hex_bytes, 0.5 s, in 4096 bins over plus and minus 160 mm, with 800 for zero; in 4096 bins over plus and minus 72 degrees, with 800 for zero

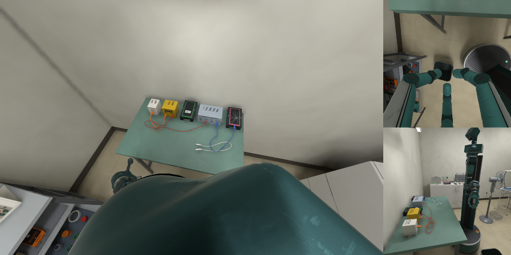R -313 706 117, -17 98 13, 79 21 -58, 28, tips 0 -22 153, 19 11 152, -19 11 152. Base. Head -38 57. Camera 821, 0 84 54, 100 0 0

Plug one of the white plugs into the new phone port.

800800800800800800CF88008008008008008008008008008018007BC800800
